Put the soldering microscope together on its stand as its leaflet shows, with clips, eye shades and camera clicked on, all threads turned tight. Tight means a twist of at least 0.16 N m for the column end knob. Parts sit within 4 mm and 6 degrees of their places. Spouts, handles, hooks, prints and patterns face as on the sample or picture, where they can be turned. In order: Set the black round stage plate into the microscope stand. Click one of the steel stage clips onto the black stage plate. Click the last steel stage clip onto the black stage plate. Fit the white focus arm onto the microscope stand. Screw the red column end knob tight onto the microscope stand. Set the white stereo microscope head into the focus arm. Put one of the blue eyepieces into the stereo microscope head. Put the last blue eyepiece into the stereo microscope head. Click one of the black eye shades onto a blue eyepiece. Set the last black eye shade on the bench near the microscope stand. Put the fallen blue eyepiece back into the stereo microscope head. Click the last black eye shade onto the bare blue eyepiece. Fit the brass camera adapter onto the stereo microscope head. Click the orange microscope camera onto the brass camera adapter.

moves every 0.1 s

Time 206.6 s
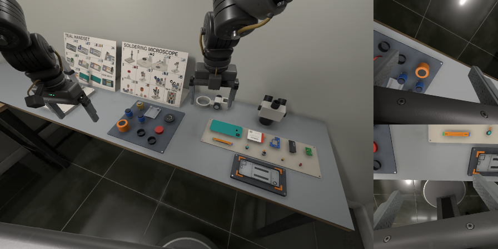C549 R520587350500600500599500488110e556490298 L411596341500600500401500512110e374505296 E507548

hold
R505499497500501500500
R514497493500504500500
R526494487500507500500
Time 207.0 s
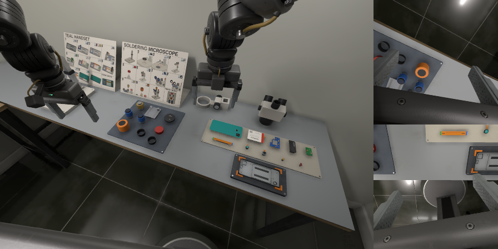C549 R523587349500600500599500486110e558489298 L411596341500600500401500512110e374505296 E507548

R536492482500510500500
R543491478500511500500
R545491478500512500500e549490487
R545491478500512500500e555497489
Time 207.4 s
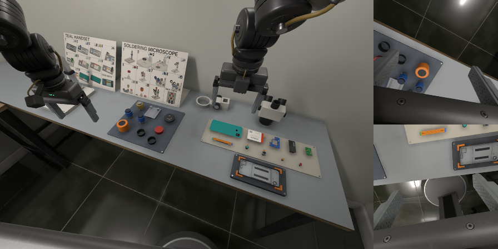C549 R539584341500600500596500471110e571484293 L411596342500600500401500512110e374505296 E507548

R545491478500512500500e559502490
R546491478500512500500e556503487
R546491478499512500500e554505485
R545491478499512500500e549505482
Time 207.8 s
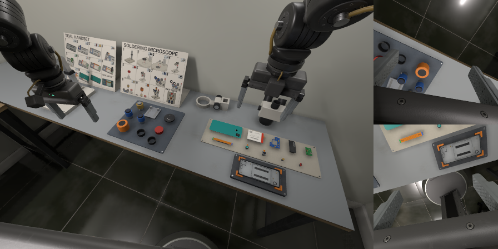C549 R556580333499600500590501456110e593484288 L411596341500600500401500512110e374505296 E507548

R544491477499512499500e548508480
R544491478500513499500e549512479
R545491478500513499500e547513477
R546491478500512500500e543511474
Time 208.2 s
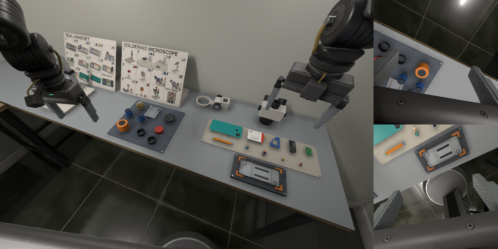C549 R573577324500600501581500442110e612488280 L411596341500600500401500512110e374505296 E507548

R545491477499512500500e541512473
R544491477499512500500e537512471
R544491478499512499500
R545491478500512499500
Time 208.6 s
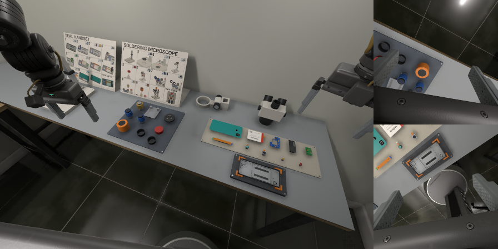C549 R590573316500600500572500430110e627493268 L411596341500600500401500512110e374505296 E507548

R545491478500512499500e524504464
R544491478500512500500e521504464
R543491479500512500500e518505466
R537492482500510500500
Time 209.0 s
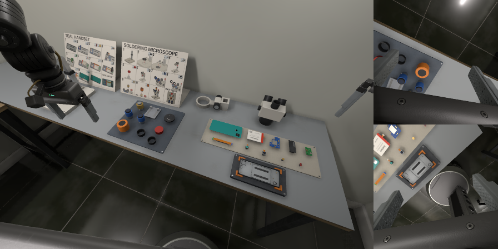C549 R606570308499600500560501420110e636495255 L411596342500600500401500512110e374505296 E507548

R529494486499508499500
R517496492499505499500
R508498496
hold
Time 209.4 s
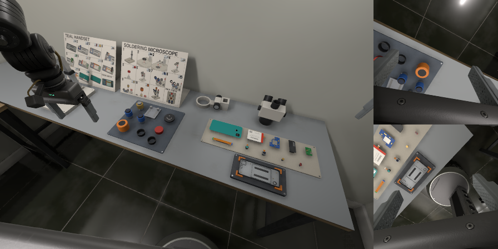C549 R613569305500600500555500416110e639497249 L411596341500600500401500512110e374505296 E507548

hold
hold
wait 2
L497499499500499500500
L494498499501498500500
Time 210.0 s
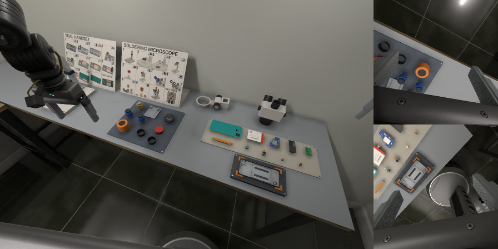C549 R613569304500600500555500416110e639497249 L411596341500600500401500512110e374505296 E507548

L491496498501497499500
L489495497501496499500e493498488
L487495496501495498500e491498485
L485495495502495498500e489498483
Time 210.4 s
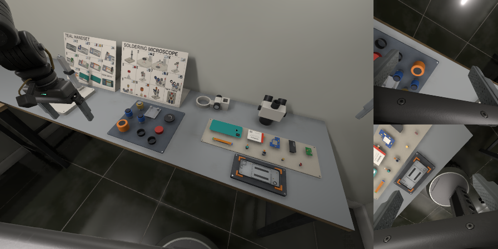C549 R613569304500600500555500416110e639497249 L406595340501600501400501507110e371505292 E507548

L483494494502494498500e486501481
L481494493502493498500e485502479
L480495492502492497500e484504477
L480496491502492496500e483505474
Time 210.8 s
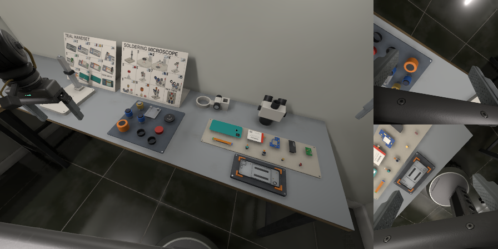C549 R613569305500600500555500416110e639497249 L401593338504600504400504499110e365506284 E507548

L480497489502492495500e482507473
L481499488502491494500e481511471
L483501487502491493500e480514471
L485503487502491492500e481518472
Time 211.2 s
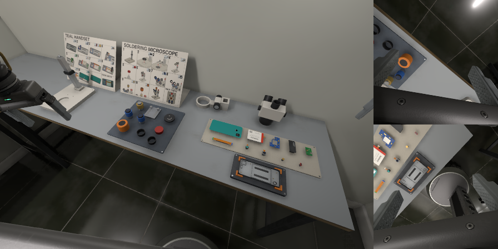C549 R613569305500600500555500416110e639497249 L393592334510599508401511488110e358510273 E507548

L488505486501492491500e481520472
L492508487501493490500e481524473
L496510488501494490500e482528477
L501512490501495489500e482532479
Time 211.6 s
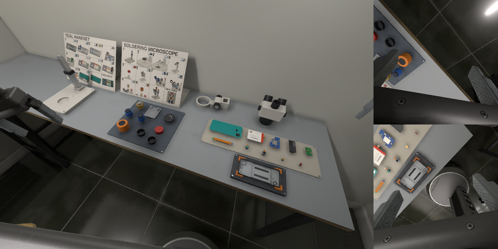C549 R613569305500600500555500416110e639497249 L389595329523597512406525478110e351518263 E507548

L506514491501495488500e484535482
L512515493501497487500
L518515495500499486500e488540492
L524514498500501486500e490540497
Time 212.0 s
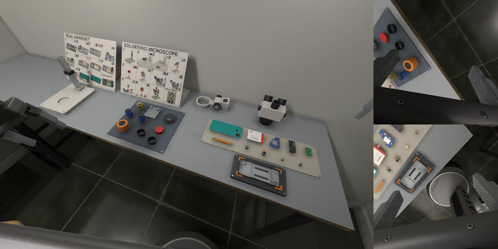C549 R613569305500600500555500416110e639497249 L393600326538591514412541474110e345532258 E507548

L529514500500502486500e493542503
L534512502500503487500e496541509
L538511504500505487500e498540515
L542509505500507488500
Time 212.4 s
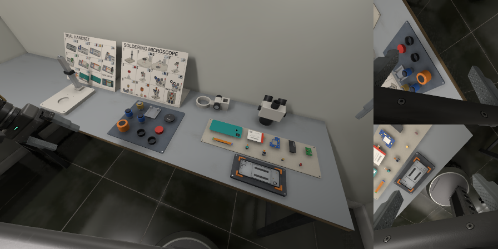C549 R613569305500600500555500416110e639497249 L405605327554583512420556478110e343548260 E507548

L545506505500509489500e504534525
L547503505499510490500e507529531
L548501505499511492500e510522535
L547499505500512494500e512515538
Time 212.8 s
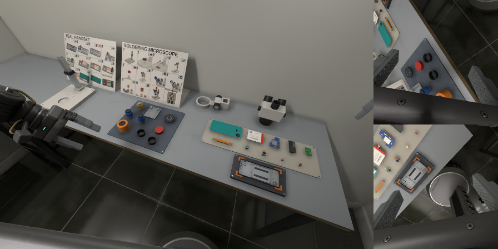C549 R613569305500600500555500416110e640497249 L420607328565576505425565486110e346560271 E507548

R500500500 L547497503500512497500e515510540
L545494502500513498500e517503542
L542493501500513500500e519497543
L538492500501514502500e521491542
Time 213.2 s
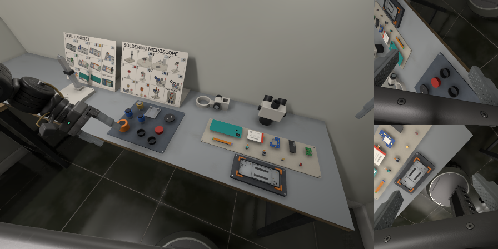C549 R613569305500600500555500416110e639497249 L439605330568573493427568499110e352561287 E507548

L535492498502514504500e521485542
L531491498503513506500e523478537
L526491498503512508500e523472535
L521491498503511509500e523469531
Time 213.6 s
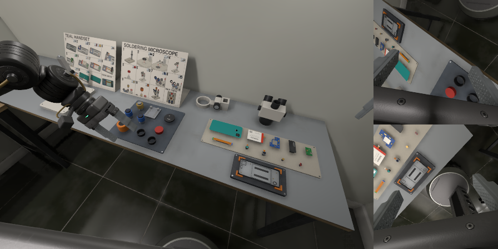C549 R613569305500600500555500416110e639497249 L452602329560578484423562514110e361554302 E507548

L515492498503510510500e524466526
L511491499504509511500e524463522
L506491501505508512500e524460518
L502491502505507513500e523458514
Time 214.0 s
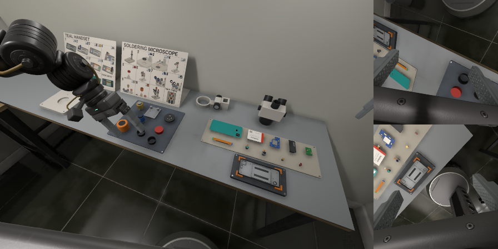C549 R613569305500600500555500416110e639497249 L456599329546587481418550527110e370540310 E507548

L499491502505505513500e524458510
L496490503505504513500e522459506
L493489504506503513500e521459502
L490489505506502513500e519461499
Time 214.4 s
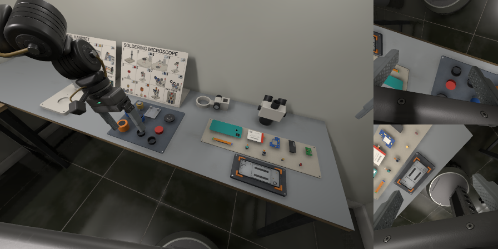C549 R613569305500600500555500416110e639497249 L455595330530594485412533535110e378525313 E507548

L489489505506501512500e518464497
L488489505505501511500e517466495
L488489505505500510500e515468493
L488489505505499510500e514471492
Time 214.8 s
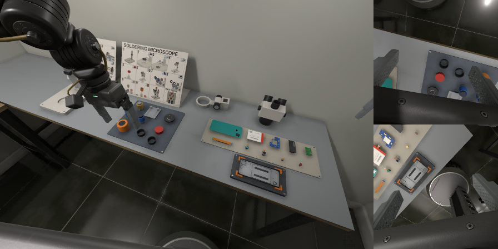C549 R613569305500600500555500416110e639497249 L451591332515598492409517538110e384512311 E507548

L488489505505499509500e513475492
L489490504504499508500e512478492
L490491504503499506500e509481492
L491492503503499505500e508484493
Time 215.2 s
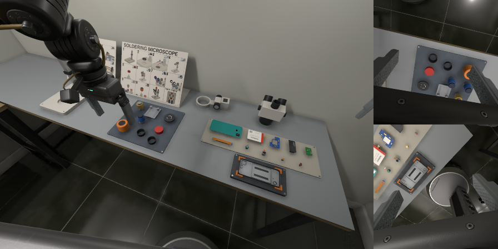C549 R613569305500600500555500416110e639497249 L446587334505600497407506537110e388503308 E507548

L492494503502499504500e506487494
L494496501502499504500
L497497501
hold
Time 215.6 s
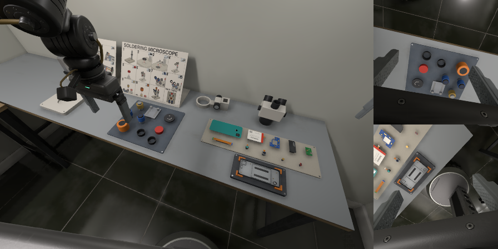C549 R613569305500600500555500416110e639497249 L444585334500600500407500536110e390499307 E507548

hold
hold
B500500498
B500500488
B500500471
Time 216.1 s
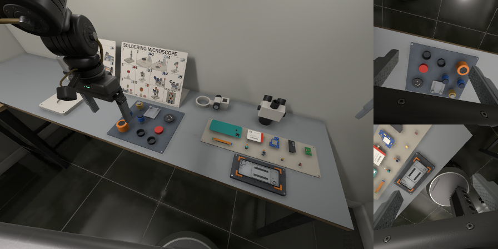C549 R613569305500600500555499416110e640497249 L444585334500600500407500536110e391499306 E507548

R501500499 L501499500 B500500452
R503501498 L503499500 B500500439
L503499500 B500500432
B500500431
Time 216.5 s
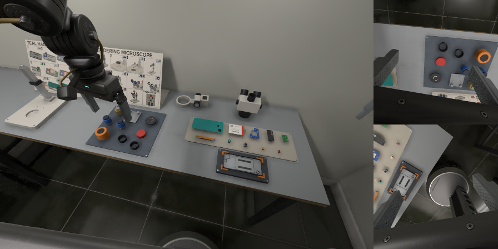C549 R613569304500600500555499416110e640497245 L444585335500600500407500536110e393499309 E507548

B500500436
B500500447
B500500463
B500500482
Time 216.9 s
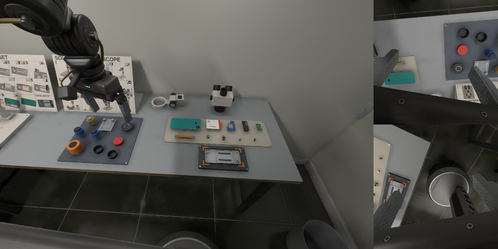C549 R613569304500600500555500416110e639497249 L444585335500600500407500536110e391499307 E507548

R498499501 L498500500
R497499502
hold
L499500499
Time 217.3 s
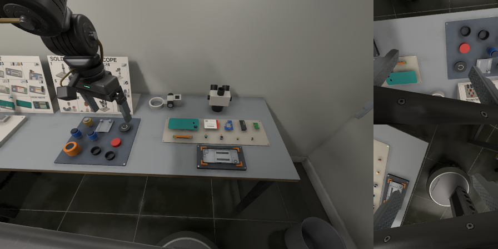C549 R612569305500600500555500416110e639497249 L444585335500600500407500536110e391499307 E507548

hold
hold
hold
R500500500
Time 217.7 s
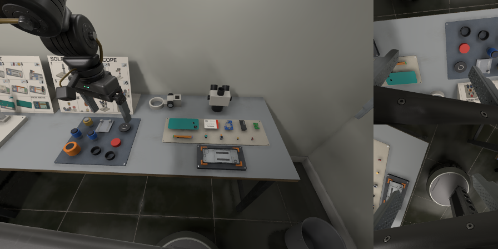C549 R612569305500600500555500416110e639497249 L444585334500600500407500536110e390499307 E507548

hold
hold
hold
L497508506
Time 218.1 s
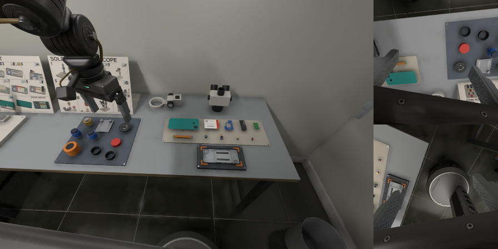C549 R613569305500600500555500416110e639497249 L444585334500600500407500536110e390499306 E507548

L493518513500500500466
L487531523
L483539529
L479545533
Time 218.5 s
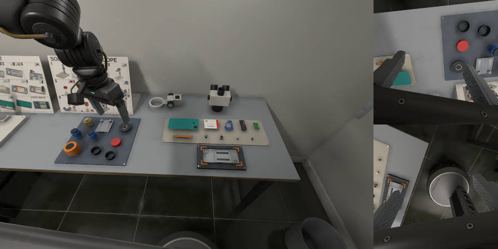C549 R613569305500600500555500416110e639497249 L439597343500600500407500536084e390506311 E507548

L477545533e492537518
L473544532e490537515
L470542531
L470539535e493534511
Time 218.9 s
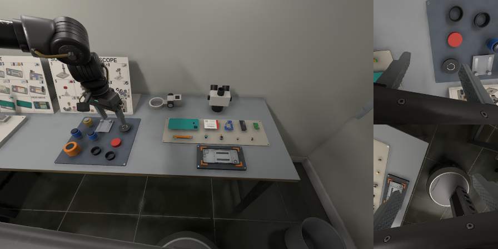C549 R613569305500600500555500416110e639497249 L429614355500600499407500536076e387519317 E507548

L473537539e499534513
L480537543e509534518
L487539544e516536521
L493541542e521536522
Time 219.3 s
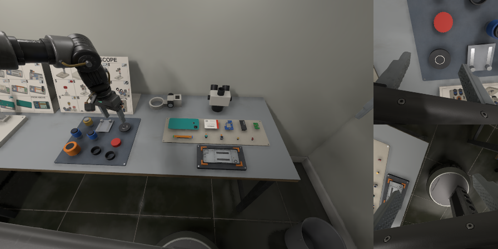C549 R613569305500600500555500416110e639497249 L422628371500600499407501536076e389532324 E507548

L496542536e522536520
L498541528e519535516
L499537519e513533511
L500530510
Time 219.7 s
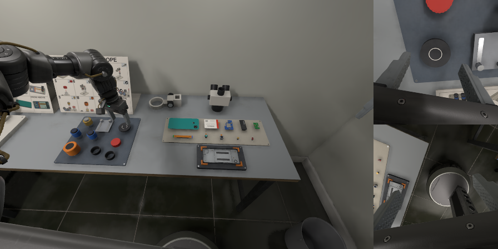C549 R613569305500600500555500416110e639497249 L421641380500600499407500536076e396545330 E507548

L501523505
L501513502
hold
hold
hold
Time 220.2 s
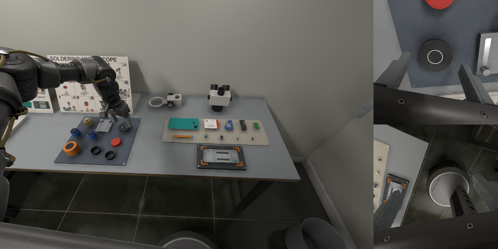C549 R613569305500600500555500416110e639497249 L421647381500600500407500536076e398550331 E507548

L500507500
L501514500500499500500
L501518499
L501515500
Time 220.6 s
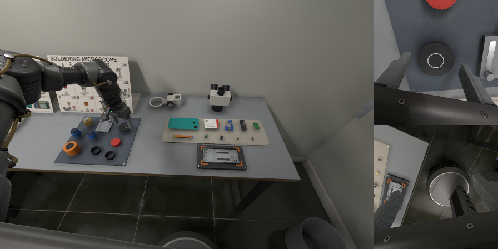C549 R613569305500600500555500416110e639497249 L421651381500600500406500535076e399553332 E507548

L500509500
hold
L500500500
L500500499501500500496
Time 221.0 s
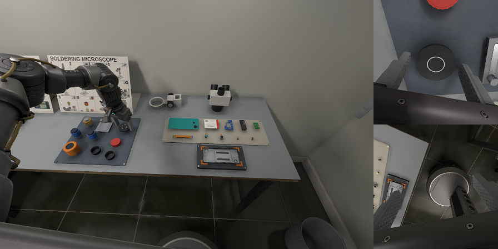C549 R613569305500600500555500416110e639497249 L421654381500600500406500535076e399554332 E507548

hold
L500500500500500500496
L500499500500500500496
L500500500
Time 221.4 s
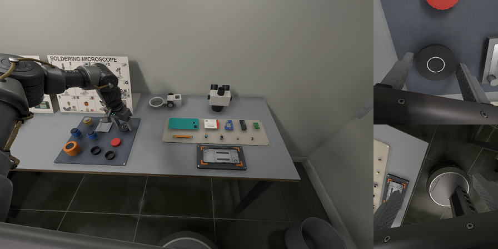C549 R613569305500600500555500416110e639497249 L421654381500600500406500535068e399554332 E507548

L500500500500500500496
hold
L500500500500500500496
hold
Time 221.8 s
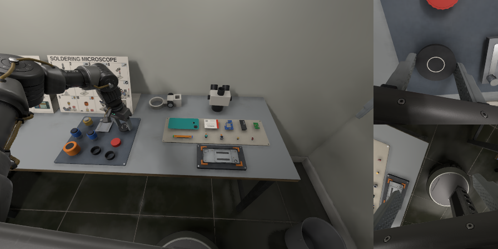C549 R613569305500600500555500416110e639497249 L421654381500600500406500535060e399554332 E507548

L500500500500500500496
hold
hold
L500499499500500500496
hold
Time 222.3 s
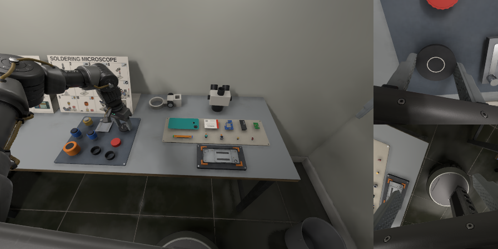C549 R613569305500600500555500416110e639497249 L421654381500600500406500535058e399554332 E507548

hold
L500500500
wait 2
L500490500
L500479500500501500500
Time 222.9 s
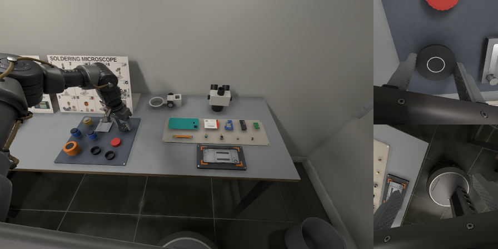C549 R613569305500600500555500416110e639497249 L421652381500600500406500535058e398554331 E507548

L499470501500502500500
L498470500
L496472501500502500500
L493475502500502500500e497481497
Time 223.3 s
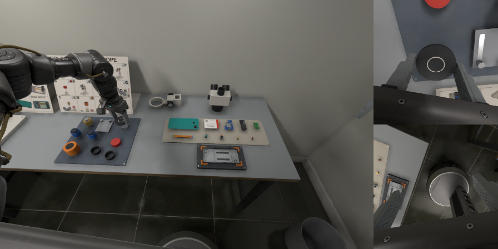C549 R613569305500600500555500416110e639497249 L420641382500600501407500537059e396547330 E507548

L493478502500502500506
L494480502500501500506
L497488500
hold
